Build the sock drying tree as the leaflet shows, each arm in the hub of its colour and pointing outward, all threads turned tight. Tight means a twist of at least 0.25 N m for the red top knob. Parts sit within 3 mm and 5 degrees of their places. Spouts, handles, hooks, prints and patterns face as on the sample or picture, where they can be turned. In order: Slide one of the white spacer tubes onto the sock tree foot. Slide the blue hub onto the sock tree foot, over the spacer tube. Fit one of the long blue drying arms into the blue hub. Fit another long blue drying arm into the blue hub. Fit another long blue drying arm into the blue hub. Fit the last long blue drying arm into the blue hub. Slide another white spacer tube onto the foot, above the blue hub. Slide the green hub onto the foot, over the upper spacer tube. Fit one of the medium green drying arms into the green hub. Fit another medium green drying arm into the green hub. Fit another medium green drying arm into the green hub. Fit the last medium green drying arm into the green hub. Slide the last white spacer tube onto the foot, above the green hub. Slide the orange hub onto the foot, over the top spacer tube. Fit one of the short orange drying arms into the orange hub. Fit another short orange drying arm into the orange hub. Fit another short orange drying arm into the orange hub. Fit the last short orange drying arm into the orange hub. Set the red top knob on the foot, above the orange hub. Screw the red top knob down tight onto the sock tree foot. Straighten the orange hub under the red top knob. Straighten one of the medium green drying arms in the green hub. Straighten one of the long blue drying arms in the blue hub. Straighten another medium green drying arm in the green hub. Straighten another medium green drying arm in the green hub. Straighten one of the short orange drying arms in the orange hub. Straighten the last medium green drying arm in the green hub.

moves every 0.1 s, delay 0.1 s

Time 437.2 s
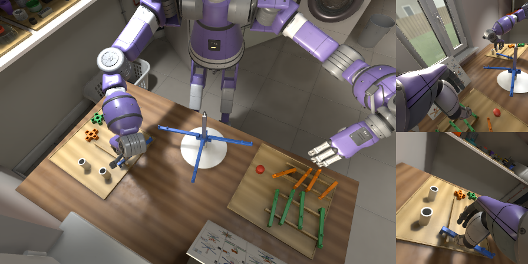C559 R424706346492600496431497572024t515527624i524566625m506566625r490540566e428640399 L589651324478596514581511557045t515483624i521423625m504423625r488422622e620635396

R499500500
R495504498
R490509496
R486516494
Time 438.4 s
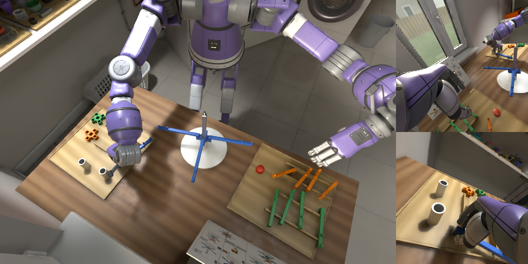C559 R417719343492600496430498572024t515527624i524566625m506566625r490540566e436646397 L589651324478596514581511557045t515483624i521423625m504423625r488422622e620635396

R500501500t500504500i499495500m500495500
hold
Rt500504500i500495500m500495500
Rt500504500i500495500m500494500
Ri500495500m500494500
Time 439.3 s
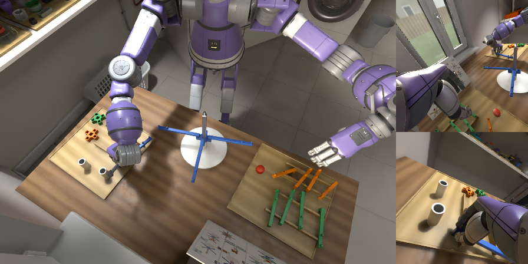C559 R417719343492600496430497572010t515532624i524557626m507558626r490540566e436646397 L589652324478596514581511557045t515483624i521423625m504423625r488422622e620635396

Rt501513496i498494497m499495497r500500498
Rt502521493i498490497m499493496r500500497
Rt503522492i498489496m499491495
Rm499490495r500500497
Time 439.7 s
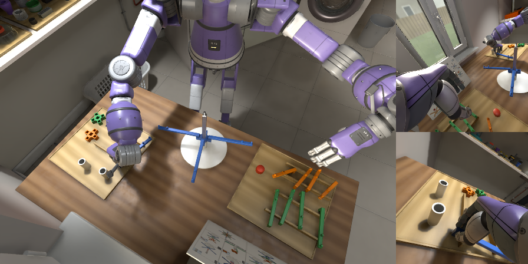C559 R417719343492600496430497572008t515534624i523556625m506557625r490540564e436646397 L589652324478596514581511557045t515483624i521423625m504423625r488422622e620635396

Rr500500497
hold
Ri498489496m500491496r500500497
hold
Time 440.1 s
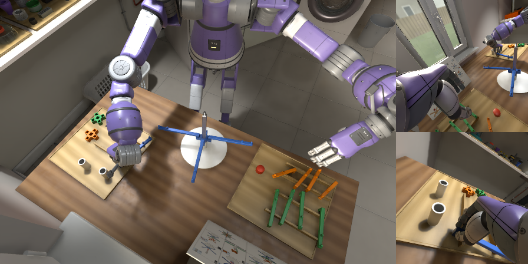C559 R417719343492600495430498572007t515534624i524556626m506557625r490540560e436646397 L589651324478596514581511557045t515483624i521423625m504423625r488422622e620635396

R500498500
R500494500r500501498
R500488500
R500482500
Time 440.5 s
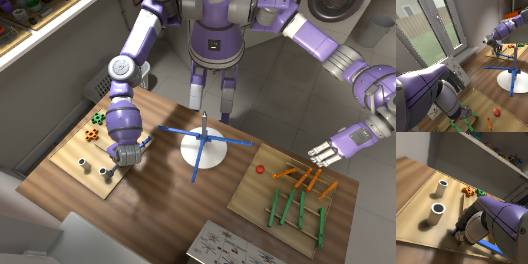C559 R417718343492600496430497572007t515534624i524556626m506557625r490541558e435645397 L589652324478596514581511557045t515483624i521423625m504423625r488422622e620635396

R500481500r500501499
R500485500
R500491500e497492500
Rr500501499
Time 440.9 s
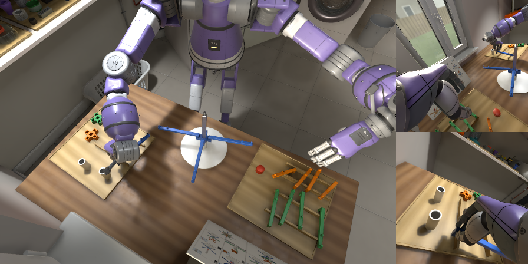C559 R417711343492600495430498572007t515534624i524556626m506557625r490542556e432642398 L589651324478596514581511557045t515483624i521423625m504423625r488422622e620635396

hold
hold
hold
B498502497
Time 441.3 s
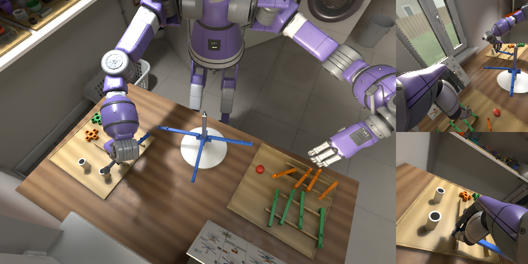C559 R417711343492600495430498572007t515534624i524556626m506557625r490543556e431641397 L589652324478596514581511557045t515483624i521423625m504423625r488422622e620635396

B493507488
B485515475
B478523462
B472530453
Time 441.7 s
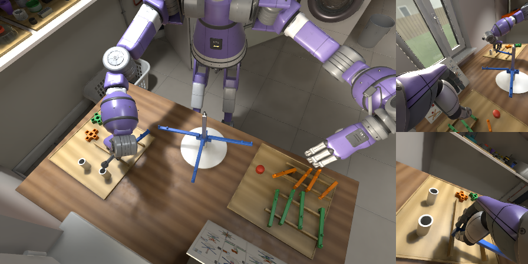C559 R416711351492600496434498575007t515534624i524556626m506557625r490543555e432641403 L586652324478596515584510553045t515483624i521423625m504423625r488422622e620635395

B469534446
B467536442
B468536442
B470533447
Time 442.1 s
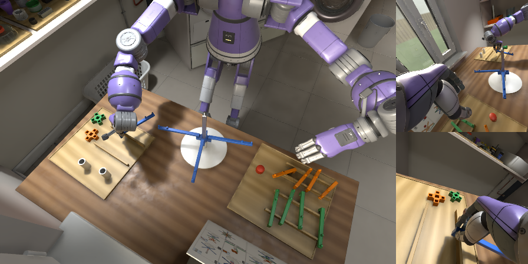C559 R415711382491600497448498585007t515534624i524556626m506557625r490543555e441641432 L578651326481596519592511538045t515483624i521423625m504423625r488422622e624635389

B475528456
B480521465
B488513478
hold
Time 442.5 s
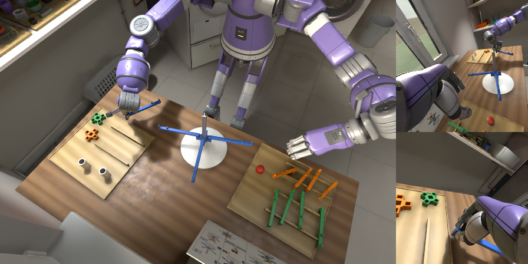C559 R418710400491600498457498590007t515534624i524556626m506557625r490543555e447641445 L575651328483596520595511528045t515483624i521423625m504423625r488422622e626635386

hold
hold
hold
hold
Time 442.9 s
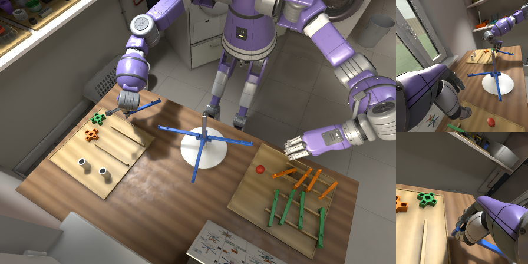C559 R417711400491600498457498590007t515534624i524556626m506557625r490543555e448641447 L573652327483596521595511528045t515483624i521423625m504423625r488422622e626635386

hold
hold
R501500499
R507499498500496500500t503524490i497486494m499488494
